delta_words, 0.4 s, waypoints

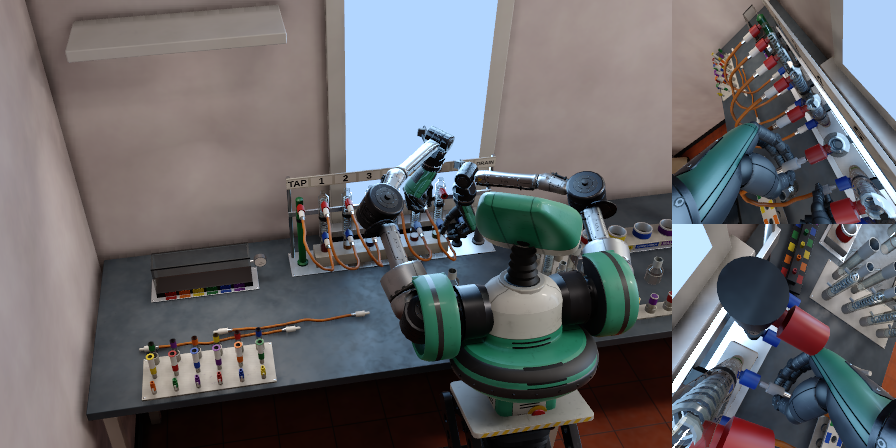R 307 1397 1725, -60 80 -1, 80 60 2, 9, tips 15 33 124, 23 57 125, 7 57 125, -10 43 56, -22 42 51. L 230 1283 1714, 35 93 7, 89 -35 29, 10, tips 15 -34 124, 24 -58 125, 6 -59 125, -10 -43 56, -22 -42 51. Base. Camera 1520, -1 62 79, 100 2 0

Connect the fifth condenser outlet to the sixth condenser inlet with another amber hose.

R left 1 down 1 away 7 close 9t505521492i498486494m499492496r500499500l500500500 L left 1 away 8 tipaway 0 close 9t502485495i498508497m500507497r500500500l500500500 B500500500
